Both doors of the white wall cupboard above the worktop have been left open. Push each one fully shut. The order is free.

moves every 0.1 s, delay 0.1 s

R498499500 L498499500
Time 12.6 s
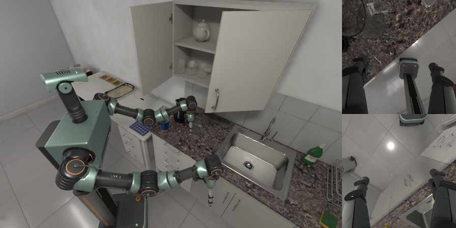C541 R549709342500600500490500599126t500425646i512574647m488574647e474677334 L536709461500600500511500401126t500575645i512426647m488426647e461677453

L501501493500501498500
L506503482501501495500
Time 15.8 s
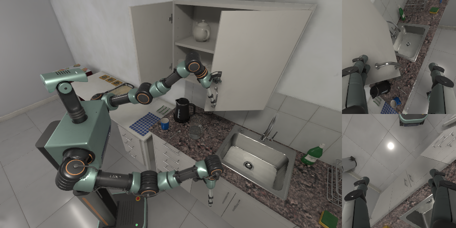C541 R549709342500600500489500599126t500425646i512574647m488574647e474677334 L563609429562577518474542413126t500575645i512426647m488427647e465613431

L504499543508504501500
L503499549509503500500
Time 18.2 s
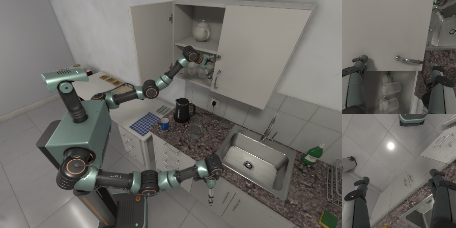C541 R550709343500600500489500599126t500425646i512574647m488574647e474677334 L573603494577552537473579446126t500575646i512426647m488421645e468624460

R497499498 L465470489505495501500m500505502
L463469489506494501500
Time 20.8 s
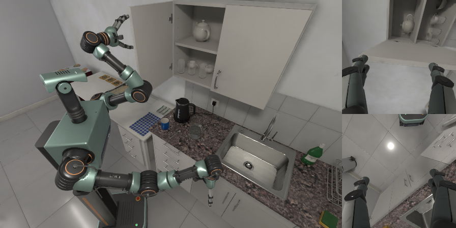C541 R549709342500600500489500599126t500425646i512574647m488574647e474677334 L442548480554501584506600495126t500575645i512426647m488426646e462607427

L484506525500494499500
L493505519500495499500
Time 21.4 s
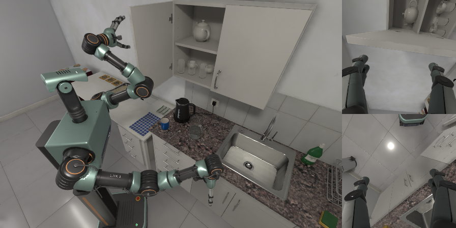C541 R549709343500600500489500599126t500425646i512574647m488574647e474677334 L437550489547500588508600496126t500575645i512426647m488426646e463607436

L498499500
L500500504
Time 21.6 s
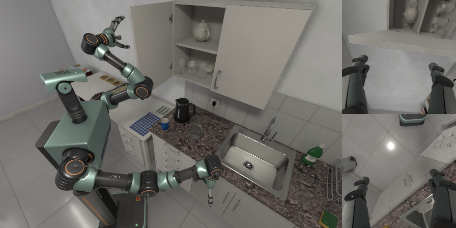C541 R549709342500600500489500599126t500425646i512574647m488574647e474677334 L436550488547500588508600496126t500575645i512426647m488426646e463606436

L505504516499498500500
L511508526499496500500
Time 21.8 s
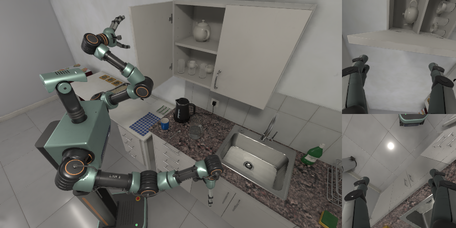C541 R549709342500600500489500599126t500425646i512574647m488574647e474677334 L437550490547500588508600496126t500575645i512426647m488426646e464607436

L517510529499495501500
L522508525499497501500
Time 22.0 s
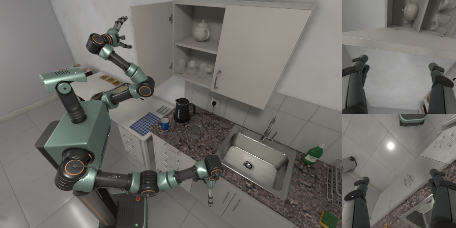C541 R549709342500600500489500599126t500425646i512574647m488574647e474677334 L440552496544500590508600496126t500575645i512426647m488426646e465610443

L526505513498499501500
L529502501498502501500
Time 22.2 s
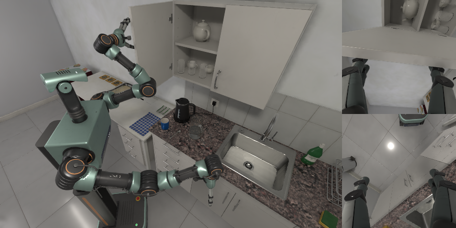C541 R549709343500600500489500599126t500425646i512574647m488574647e474677334 L446554501542502591507600495126t500575645i512426647m488426646e467615450

L535500492498505502500
L541500489497506502500
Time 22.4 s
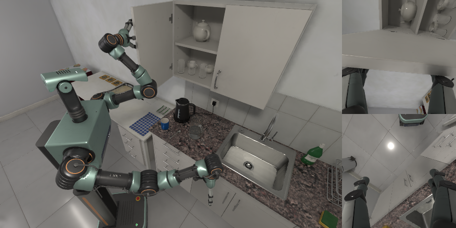C541 R549709343500600500489500599126t500425646i512574647m488574647e474677334 L452555501544504590506600493126t500575645i512426647m488426646e468618451

L547501488496506503500
R499499500 L550501490496506503500
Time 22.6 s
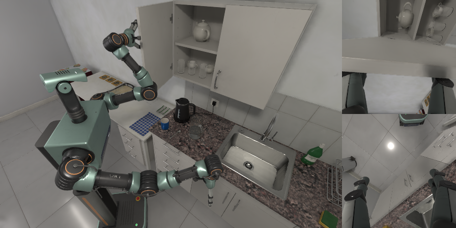C541 R549709342500600500489500599126t500425646i512574647m488574647e474677334 L462555498547507588504599490126t500575645i512426647m488426646e469620450

L549501492497507503500
L547500494497507502500
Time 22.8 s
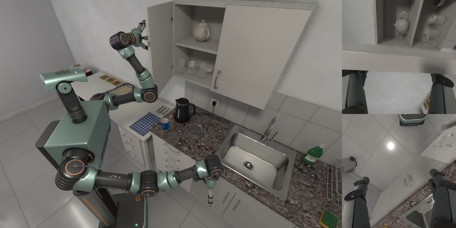C541 R549709342500600500489500599126t500425646i512574647m488574647e474677334 L473555496551511586501599487126t500575645i512426646m488426646e469623448

L545500497496506502500
L544500499496505502500
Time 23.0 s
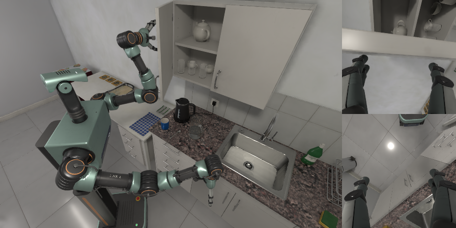C541 R549709342500600500489500599126t500425646i512574647m488574647e474677334 L483556495555514583498599485126t500575645i512426647m488426646e470624447

L543501502496505501500
L544501504497505501500
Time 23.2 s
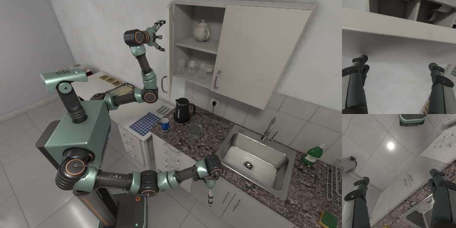C541 R549709342500600500489500599126t500425646i512574647m488574647e474677334 L493556495557517580496598482126t500575645i512426647m488426646e470624448

L543501507497505501500
L542501509497505501500
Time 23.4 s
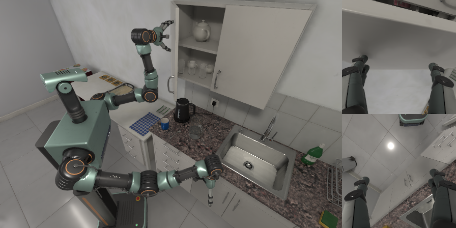C541 R549709342500600500489500599126t500425646i512574647m488574647e474677334 L503557496559520578495598479126t500575645i512426646m488426646e469624450

L542500512497506500500
L541500515497506500500
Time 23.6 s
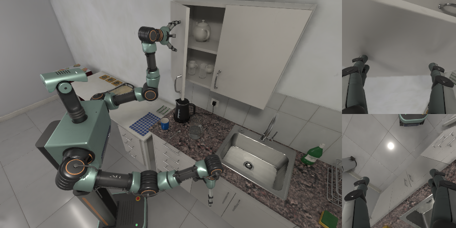C541 R549709342500600500489500599126t500425646i512574647m488574647e474677334 L512557498562522576493597477126t500575645i512426646m488426646e469623452

L539500517497505499500
L538501519498505499500
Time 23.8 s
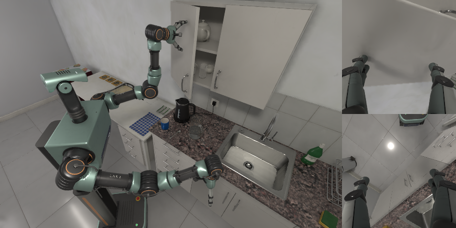C541 R549709342500600500489500599126t500425646i512574647m488574647e474677334 L522557501565524572492596475126t500575645i512426646m488426646e468621455

L537500521499506499500
L536501523498506499500
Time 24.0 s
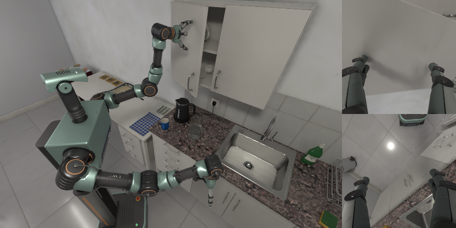C541 R549709342500600500489500599126t500425646i512574647m488574647e474677334 L530558505567525570492596474126t500575645i512426646m488426646e467619458

L531501523498506498500
L528502523499506498500
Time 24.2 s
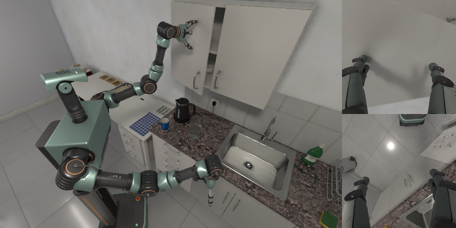C541 R549709342500600500489500599126t500425646i512574647m488574647e474677334 L538558510570526567491596472126t500575645i512426646m488426646e466616462

L523501522500505498500
L518500519500505498500
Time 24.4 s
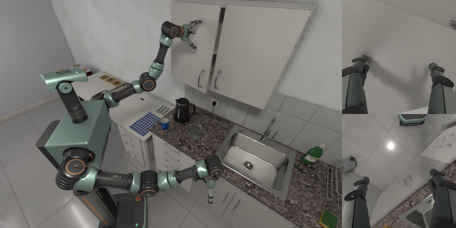C541 R549709342500600500489500599126t500425646i512574647m488574647e474677334 L544559515573526564491595472126t500575645i512426646m488426646e464614465

L513499515499504497500
L509500512499503498500
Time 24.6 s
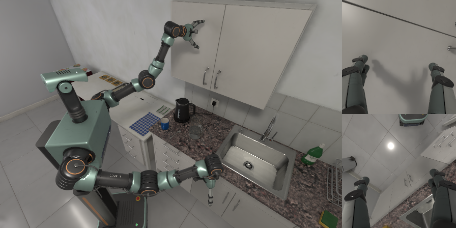C541 R549709343500600500489500599126t500425646i512574647m488574647e474677334 L548559519575525561491595472126t500575645i512426646m488426646e463611467

L506500508500503499500
L503499504
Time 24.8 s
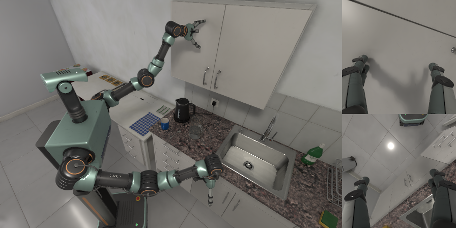C541 R549709343500600500489500599126t500425646i512574647m488574647e474677334 L551560522576525559492595471126t500575645i512426646m488426646e461609469

L498496496
L493493487500501500500
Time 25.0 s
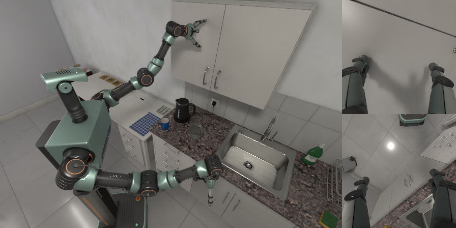C541 R549709343500600500489500599126t500425646i512574647m488574647e474677334 L551560522577524559492595471126t500575645i512426646m488426646e461608469

L489489478
L486487473501500500500
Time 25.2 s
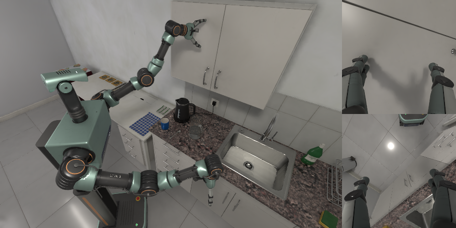C541 R549709343500600500489500599126t500425646i512574647m488574647e474677334 L550558519578525558491595471126t500575645i512426646m488426646e461608468

L483487469
L482488468501500501500
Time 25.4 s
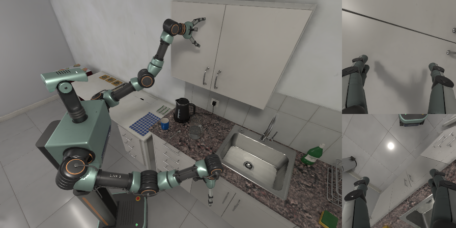C541 R549709343500600500489500599126t500425646i512574647m488574647e474677334 L547555513578524558491596472126t500575645i512426646m488426646e462608466

L481489468501500501500
L480490470502499500500
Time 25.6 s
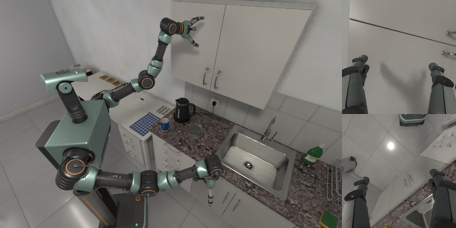C541 R549709342500600500489500599126t500425646i512574647m488574647e474677334 L544553507578524558491596473126t500575645i512426646m488426646e463609463

L481493474
L484495479
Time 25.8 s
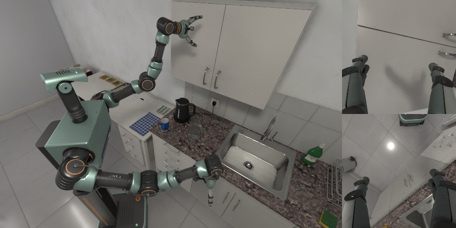C541 R549709342500600500489500599126t500425646i512574647m488574647e474677334 L540551500577523559491596474126t500575645i512426646m488426646e464610460

L490497488
hold
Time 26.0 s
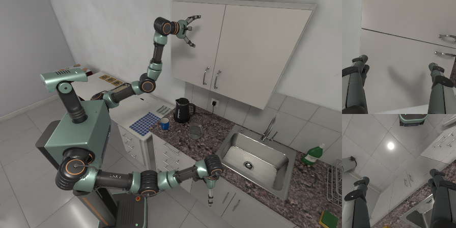C541 R549709342500600500489500599126t500425646i512574647m488574647e474677334 L537550496577523559491596474126t500575645i512426646m488426646e465611457

hold
hold
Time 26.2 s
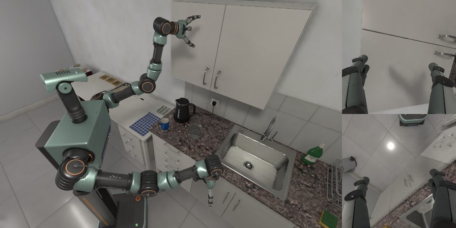C541 R549709342500600500489500599126t500425646i512574647m488574647e474677334 L537550496577523559491596474126t500575645i512426646m488426646e465611457

hold
L498498499
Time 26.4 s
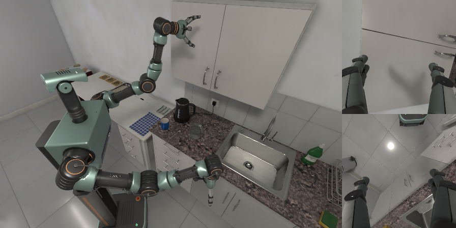C541 R549709343500600500489500599126t500425646i512574647m488574647e474677334 L537551496577523559491596474126t500575645i512426646m488426646e465611457

L496497499
hold
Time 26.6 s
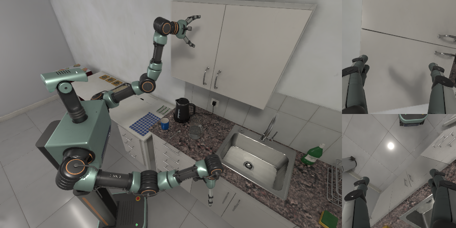C541 R549709342500600500489500599126t500425646i512574647m488574647e474677334 L537550496577523559491596474126t500575645i512426646m488426646e465611457

hold
hold
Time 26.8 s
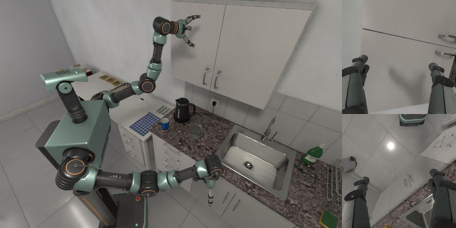C541 R549709342500600500489500599126t500425646i512574647m488574647e474677334 L537550496577523559491596474126t500575645i512426646m488426646e465611457

hold
hold
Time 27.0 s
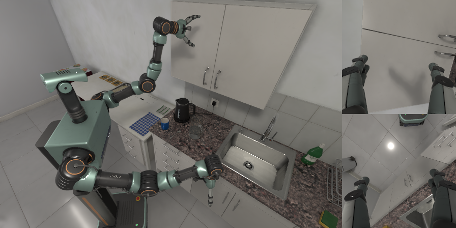C541 R549709342500600500489500599126t500425646i512574647m488574647e474677334 L537550496577523559491596474126t500575645i512426646m488426646e465611457

L498499499
hold
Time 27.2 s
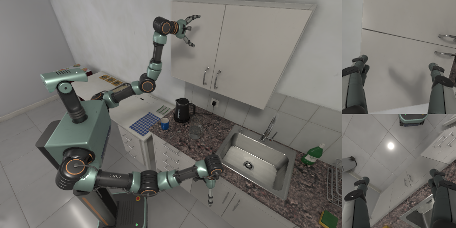C541 R549709342500600500489500599126t500425646i512574647m488574647e474677334 L537550496577523559491596474126t500575645i512426646m488426646e465611457

hold
hold
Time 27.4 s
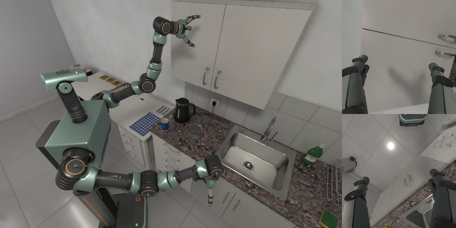C541 R549709342500600500489500599126t500425646i512574647m488574647e474677334 L537550496577523559491596474126t500575645i512426646m488426646e465611457

done
